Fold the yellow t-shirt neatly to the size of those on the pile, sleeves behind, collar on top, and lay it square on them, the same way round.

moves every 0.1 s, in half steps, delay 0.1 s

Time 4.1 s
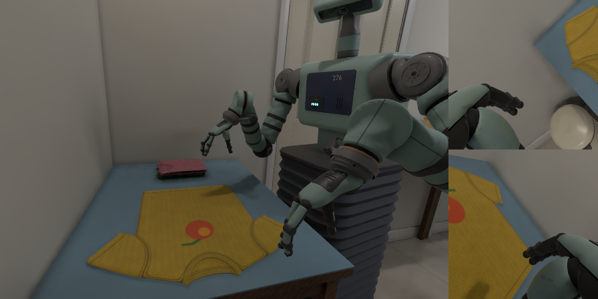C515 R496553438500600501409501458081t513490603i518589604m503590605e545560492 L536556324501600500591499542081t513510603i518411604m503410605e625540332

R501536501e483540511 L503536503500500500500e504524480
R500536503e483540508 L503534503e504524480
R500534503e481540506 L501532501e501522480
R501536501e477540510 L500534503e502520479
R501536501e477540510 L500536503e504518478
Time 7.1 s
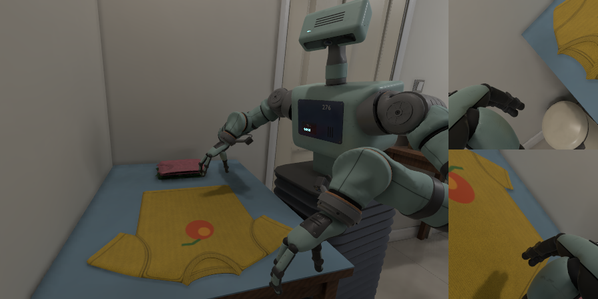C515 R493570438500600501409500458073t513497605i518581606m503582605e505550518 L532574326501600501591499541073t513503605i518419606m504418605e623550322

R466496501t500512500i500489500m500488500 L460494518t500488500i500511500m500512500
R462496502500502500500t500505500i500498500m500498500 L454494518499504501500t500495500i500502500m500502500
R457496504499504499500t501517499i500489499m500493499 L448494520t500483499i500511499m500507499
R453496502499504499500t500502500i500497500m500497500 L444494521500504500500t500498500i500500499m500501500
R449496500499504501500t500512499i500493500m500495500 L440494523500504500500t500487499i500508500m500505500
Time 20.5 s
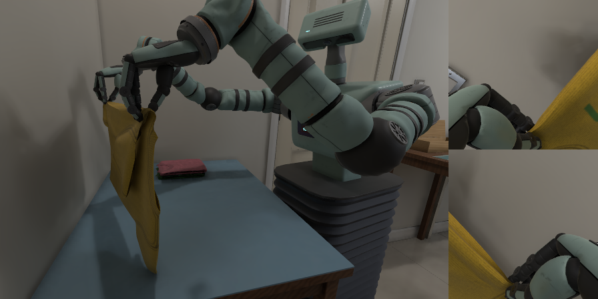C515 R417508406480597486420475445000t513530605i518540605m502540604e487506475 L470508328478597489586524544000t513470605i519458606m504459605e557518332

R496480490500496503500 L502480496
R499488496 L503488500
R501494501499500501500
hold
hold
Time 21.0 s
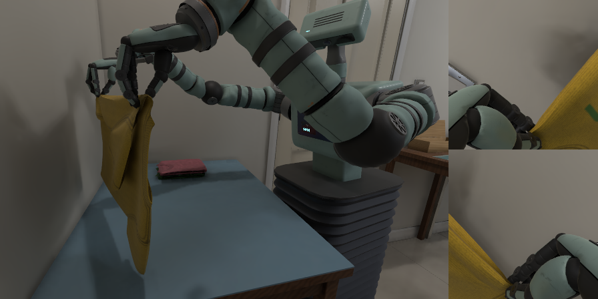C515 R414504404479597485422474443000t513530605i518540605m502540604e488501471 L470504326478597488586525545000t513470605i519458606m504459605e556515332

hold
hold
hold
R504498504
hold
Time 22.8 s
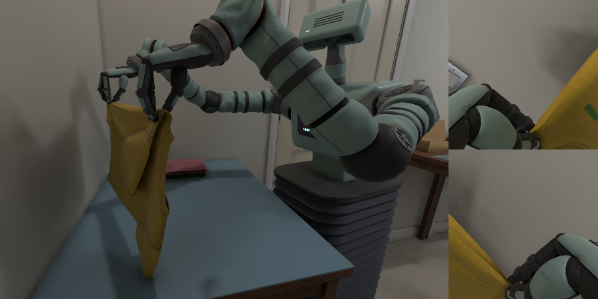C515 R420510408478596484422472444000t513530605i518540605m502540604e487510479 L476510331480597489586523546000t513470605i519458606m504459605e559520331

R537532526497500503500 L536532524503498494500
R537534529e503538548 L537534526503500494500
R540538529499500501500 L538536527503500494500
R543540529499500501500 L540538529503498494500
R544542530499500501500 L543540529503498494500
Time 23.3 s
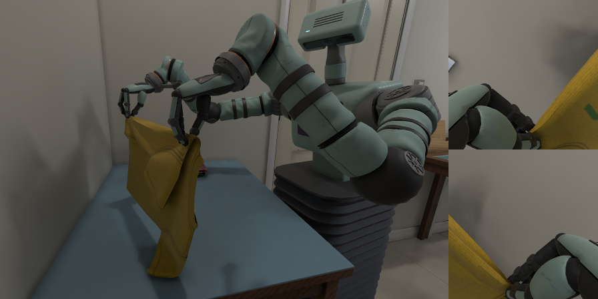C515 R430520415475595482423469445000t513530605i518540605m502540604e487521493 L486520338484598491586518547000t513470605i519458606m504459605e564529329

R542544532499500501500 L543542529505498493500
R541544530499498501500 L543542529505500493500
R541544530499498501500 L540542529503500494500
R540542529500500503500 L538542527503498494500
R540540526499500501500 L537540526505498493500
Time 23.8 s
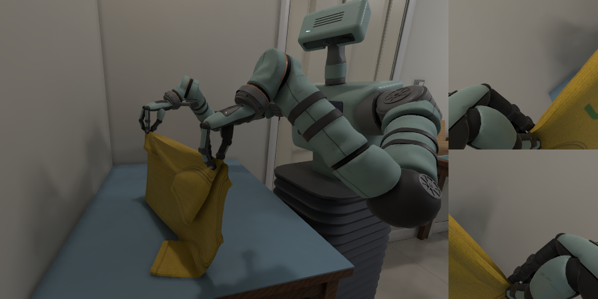C515 R441533423473594480424466445000t513530605i518540605m502540604e492533507 L497533346489599494586513549000t513470605i519458606m504459605e571537328

R537538526499500501500 L536538524503500494500
R533536524499500501500 L534534523503500494500
R530532521499500501500 L530532521503498494500
R527528518 L525528518502498496500
R522524515500500503500 L522522515502500496500
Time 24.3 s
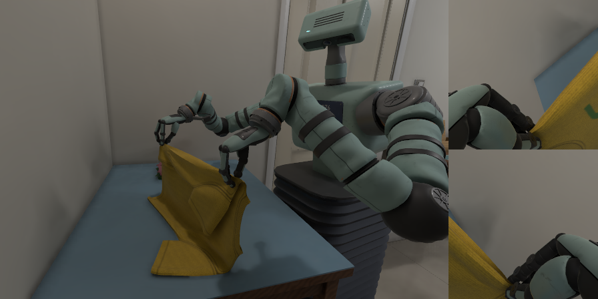C515 R450544430471593479424464446000t513530605i518540605m502540604e499541517 L506544352493600496586508550000t513470605i519458606m504459605e577542326

R519518512 L519518512
R517514509 L517514509501500499500
R508506506 L511506506
hold
hold
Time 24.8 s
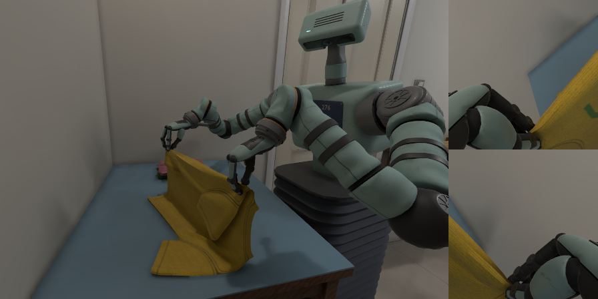C515 R454548432470593478425463446000t513530605i518540605m502540604e502544521 L509548355495600497586506550000t513470605i519458606m504459605e580545326

R503496500
hold
hold
hold
R501498499
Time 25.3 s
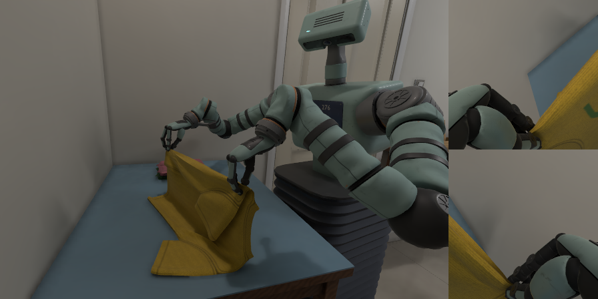C515 R454548432470593478424463446000t513530605i518540605m502540604e502544521 L509548355495600497587506550000t513470605i519458606m504459605e580545326

hold
hold
R501496501
hold
hold
R503496500
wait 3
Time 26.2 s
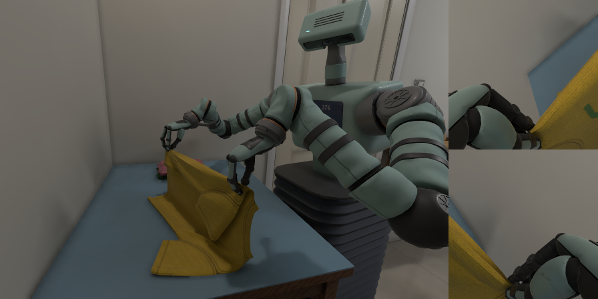C515 R454548432470593478424463446000t513530605i518540605m502540604e502544521 L509548355495600497587506550000t513470605i519458606m504459605e580545326

hold
R507502505 L507502505
R512508508499500501500 L512508508501500499500
R515514511 L515512511
R519518512 L519516512500498497500
R522520515499500501500 L522522515
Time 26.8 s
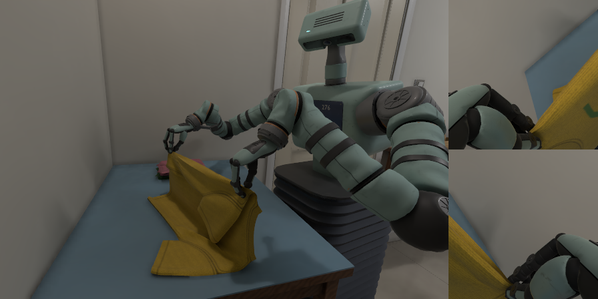C515 R456551434470593478425462446000t513530605i518540605m502540604e504546523 L512551357496600498586505550000t513470605i519458606m504459605e581546326

R523524517 L523526517500500500500e518528511
R527528518 L527528518500500503500e522534512
R532532520500498503500 L532530520498500504500e526532511
R532534523498500504500 L532534523
R532534523 L533534524497498503500
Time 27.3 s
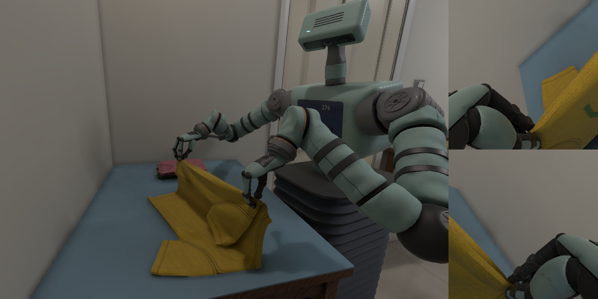C515 R463560439468592477426461446000t513530605i518541605m502540604e512550530 L518560361495600497586506550000t513470605i519458606m504459605e587553328

R534538523499500501500 L534538523497498503500
R534540523 L534540523498498504500
R534538523499500501500 L536538524495498507500
R536538524498500504500 L536538524494500508500
R534538526 L536538524494500511500
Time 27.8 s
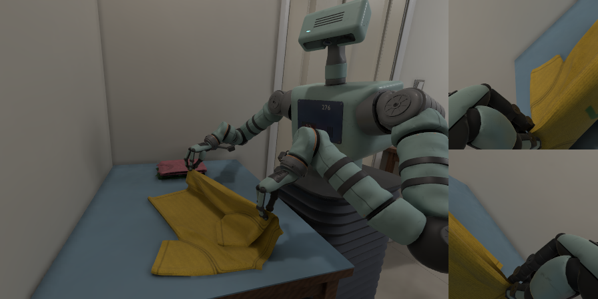C515 R473572446466591475426458447000t513530605i518541605m502540604e527557539 L528572369489599493585513551000t513470605i519458606m504459605e598562332

R533536524499500501500 L536538524492500515500e550526516
R532532520499500501500 L533534524492500515500e571556551
R530532518499500501500 L530530521492498512500e580562570
R527530518499500501500 L530528518492498512500e563530540
R525526518500500503500 L526526517492500512500e539504505
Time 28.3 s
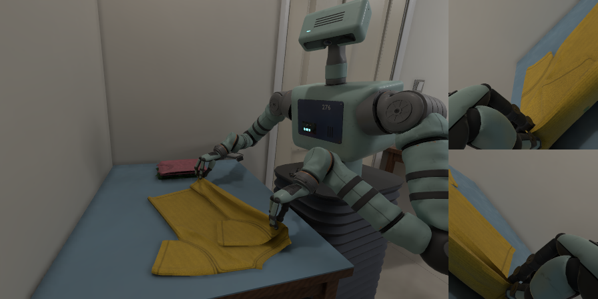C515 R480581451465590474427456448000t513530605i518541605m502540604e538559544 L536581374478597486582526550000t513470605i519458606m504459605e613572342

R522522515 L523524514494500511500e524496494
R518518511499500501500 L519520512495498510500
R515514511 L517514509495498507500
R514510509 L512510508497500506500
L508504506
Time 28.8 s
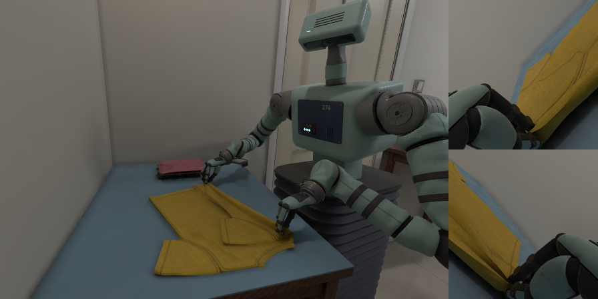C515 R485587455463589473427455448000t513530605i518541605m502540604e546560547 L541587378469593481579536549000t513470605i519458606m504459605e621572342

R503500500 L504500502499500501500
hold
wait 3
L501498499
L500498497
hold
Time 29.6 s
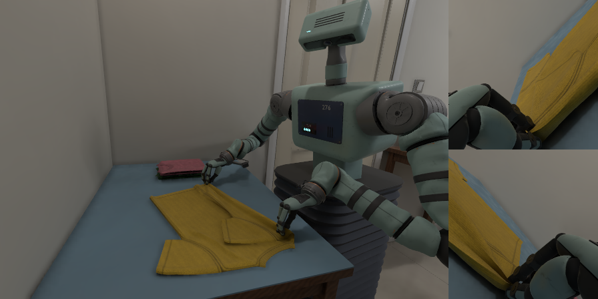C515 R486588455463589473427455448000t513530605i518541605m502540604e548560547 L541588378468593480579537549000t513470605i519458606m504459605e621572342

hold
hold
Rt504532483i496480488m502493495 Lt504466482i496522488m500509494
Rt502515493i499498498m500505499 Lt502485493i498505496m500497498
Rt500493499i500516501m500515501 Lt500507499i500486500m499482501
Rt500484500i500520501m501518501 Lt500516500i500480500m498482501
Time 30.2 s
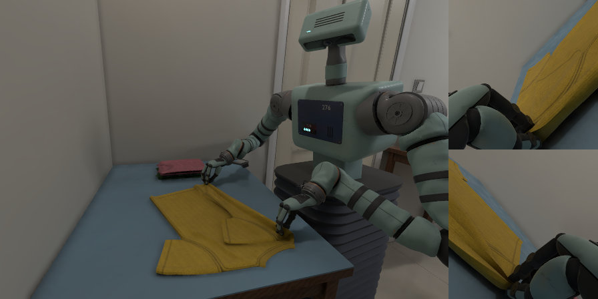C515 R486588455464589473427455448001t512532603i518545606m503546604e548560547 L541588378468593480579537549002t513469604i518455605m505453605e621572342

Rt500479500i499520499m501517500 Lt500520500i500478499m498484500
Rt500486501m501513500 Lt500513500i499486499m499490499
Rt500495500i499506499m500507500 Lt500505500i499495500
Ri500501500 Li500500501
hold
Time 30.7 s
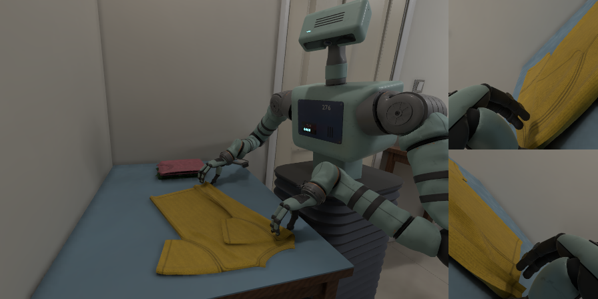C515 R486588455464589473427455448036t513515604i518564605m503564605e548560547 L541588378468593480579537549038t513486605i518435606m503436605e621572342

Rt500498500
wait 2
Rt500498501 L501496499
R501496501 L501496499500498500500
L501496501
L501496501
R501496499t500498500
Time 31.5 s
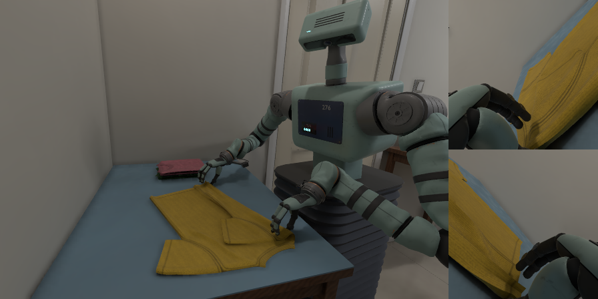C515 R486587455464589473427455448037t513515605i518564605m503564605e548560547 L541588378468593480578537549038t513486605i518436606m503435605e621572342

R501494499 L503494500500498500500
hold
R501494501t500501500
R501494501 L500494500
R503494500 L500492500500498500500
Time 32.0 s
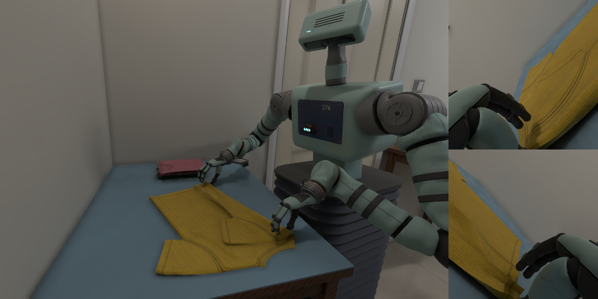C515 R486587455464589473427455448038t513514605i518564605m503564605e547560548 L541587378469593480578537550038t513486605i518436606m503435605e621573343

R501492499 L503492500500496500500
R500488500 L503490500500496500500
R501486501 L500488500500494500500
R501486499 L500486500499492501500
R500484497 L499484499499492501500
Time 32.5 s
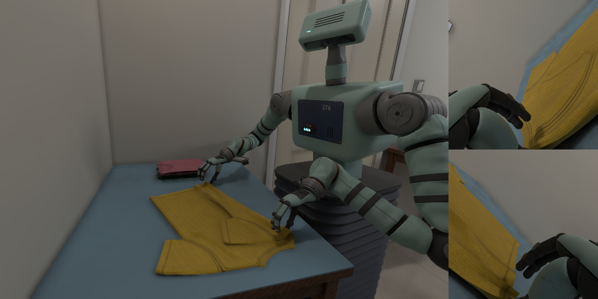C515 R486585455464589473427455448037t513514605i518564605m503564605e547559548 L541585378470593478576537554038t513486605i518436606m503435605e621575347

R497480497 L497480497500494500500
R497482497 L499484499500496500500e491504511
L501492499e493500501
hold
L501498499
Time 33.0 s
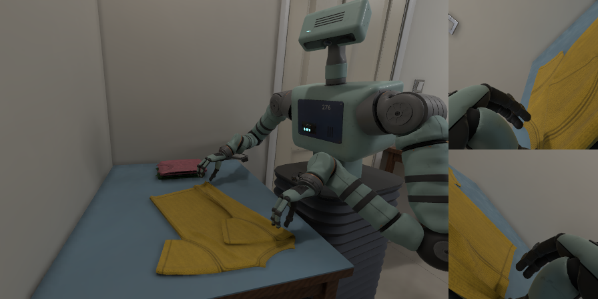C515 R485582454464589473427455448037t513514605i518564605m503564605e544559548 L540582377471593477574537556038t513486605i518436606m503435605e619577350

hold
R500494500t500503499 L497494497t500498500i500502500m500502501
R497488497501500499500t500507499i500497500m500498500 L492488494501500499500
R492482491503500497500t500502500i500500501m500500501 L482482489503500497500
R485480487503500494500t500505500i500497500m500498500 L472480487504500496500
R480480483505500493500t500497500i500501500m500499500 L464480484504500496500
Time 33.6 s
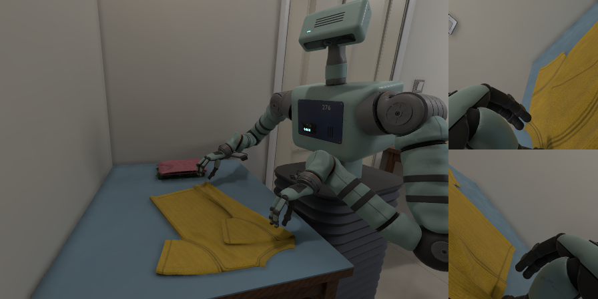C515 R484580454464590474427456448032t513519604i518563605m503564605e542558547 L538580376472593478574536557034t513484605i518437606m503437606e617577351

R475480482505500493500i500500499e447488481 L458478481503500494500e456500502
R471480477506500492500i500501500 L451480479503500494500e449496500
R466480474506500492500 L444480478506500495500e445494502
R463482471506500492500 L439482475507502493500
R460484468508500490500 L433484474506502492500
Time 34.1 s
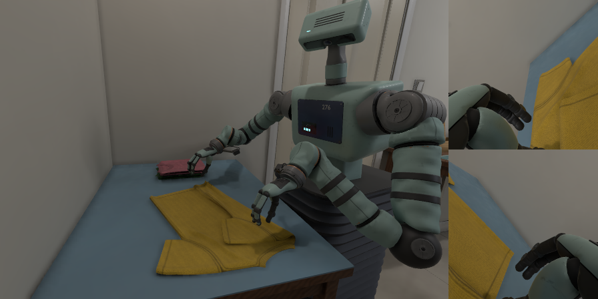C515 R476575448471593479424464446034t513516604i518563605m503563605e527556540 L525575370477596482576529558034t513484605i518438606m503437606e604577353

R459486467509498489500 L429484476505500493500
R456488467509498489500 L426488475506500492500e433474488
R455492465506500489500 L425490474506502492500
R455496465506500489500 L425492474507502493500
R455500465508500490500 L428498474507502493500
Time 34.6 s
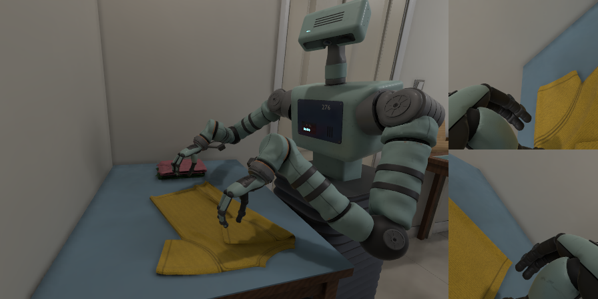C515 R464573439482597486421477443034t513516604i518563605m503563605e512553528 L504573364486598488579518559034t513484605i518438606m503437606e586572352

R456502467508500490500 L428502474505502493500
R460506468508500490500 L430504477505500493500e445458485
R465510470508500490500 L434508479506500495500
R469514474506500492500 L440516479506502495500
R473518479505500493500 L448520482504502496500
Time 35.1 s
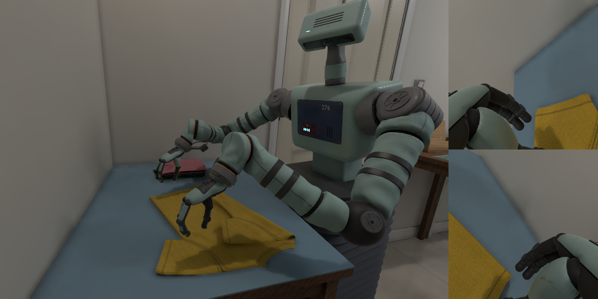C515 R452576430492600494419490442034t513516604i518563605m503563605e503550514 L484574357494600495580508559034t513484605i518438606m503437606e571561349

R480522483505500493500 L458524487504500496500
R486522488506500495500 L469528490503500497500
R493520493504500496500 L482530492503500497500
R499518496503502497500 L492526494503500497500
R501512499501500499500 L499518499
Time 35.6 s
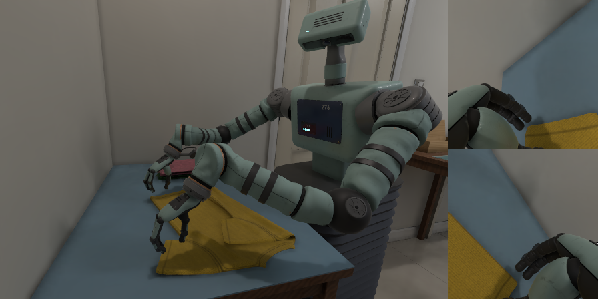C515 R446583426499600499419499441034t513516604i518563605m503563605e500549506 L473582354499600500581501559034t513484605i518438606m503437606e564556350

R503504500
R503498500500500500500 L503500500
hold
hold
R501500501 L501500499
R501502501 L503502497
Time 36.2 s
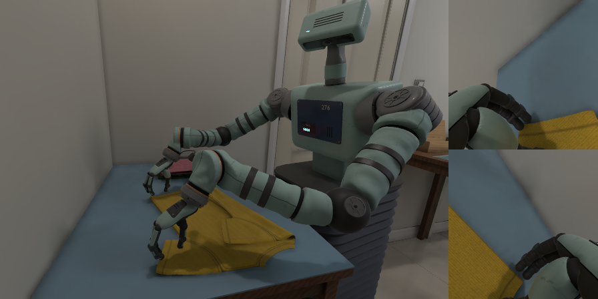C515 R446585426500600500419500441034t513516604i518563605m503563605e500550505 L473585353500600500581500559034t513484605i518438606m503437606e564556350

R503506500 L504504499
R503508500 L504508499
R500510500 L504512499
R500512500 L504512496
R503512500 L503510497
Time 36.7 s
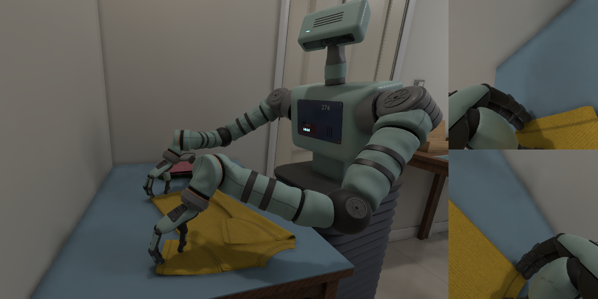C515 R446587426500600499419500441034t513516604i518563605m503563605e501551505 L473588353500600500581500559034t513484605i518438606m503437606e565557350

R503508500 L504508499
R501506499 L504506499
R501504499 L503504500
hold
Lm500500499
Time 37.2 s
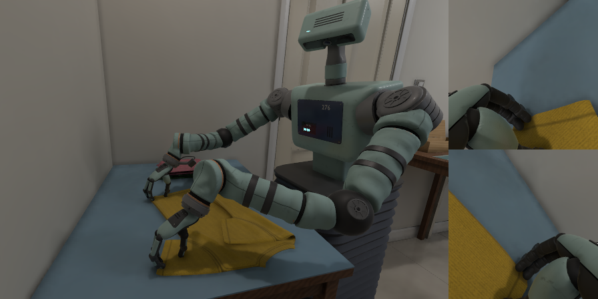C515 R446590426500600499419499441034t513516604i518563605m503562605e502552504 L474590353499600500581501559034t513484605i518437606m503437606e565557350

Rm500501500 Li500500499
Rt500501501 Lt499501499
Rt500503500i500497500m500498500 Lt500497500i500504500m500502500
Rt500505500i500495500m500496500 L501502499t500495500m500504500
R501504501 Lt500496500
Ri500495500m500496501 Lt500495500i500505500m500504500
Rt500505500i500495500m500496501 Lt500495500i500506500m500504501
